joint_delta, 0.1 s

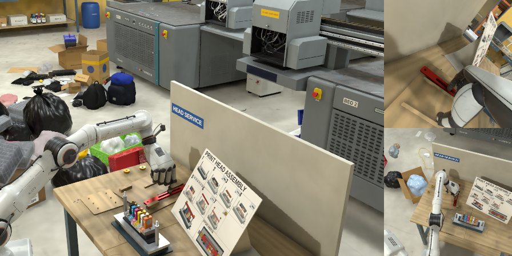R joints -30 54 42 -65 106 64, 749 275 36, -4 9 -99, 42 -90 -10, 48, tips 22 19 176, 21 114 178, 9 62 106, -14 57 94, -31 56 85. Torso joints 364. Base. Camera 229 -1426 1055, 33 86 -39, 94 -35 3

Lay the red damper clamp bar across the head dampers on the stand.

R502498504503496501501t500500500i500500500m500500500r500500500l500500500 B500500500
